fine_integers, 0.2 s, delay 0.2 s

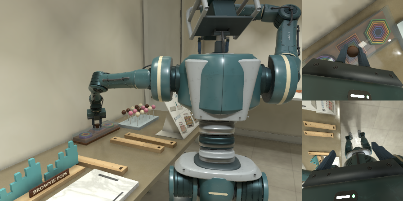R 288 2 501, 0 0 -100, 0 -100 0, 110. L 459 688 63, 34 16 -92, 43 -90 0, 31. Base. Camera -854 99 527, 96 17 -21, 17 -98 -2
28810,206,50139,-31406,6,-8,11000,45948,68818,6339,-29291,-6682,-5801,3062,0,0,0

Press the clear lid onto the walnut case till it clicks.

28839,231,50127,-31409,7,-7,11000,45891,68757,5134,-29230,-6642,-5737,1901,14,-8,0
